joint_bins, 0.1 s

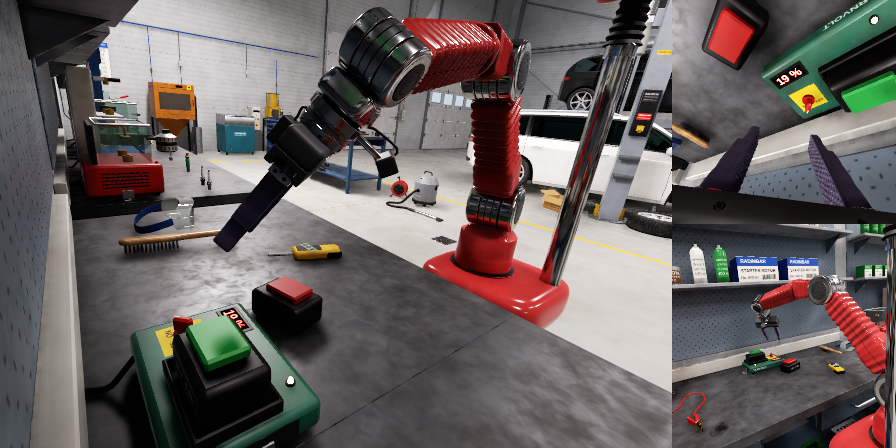R joints -14 33 68 -36 62 71, 774 40 197, 44 -43 -79, 70 71 1, 64. Camera 936 452 358, -59 -74 -32, -80 60 7

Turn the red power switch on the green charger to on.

128 126 130 128 128 128 131
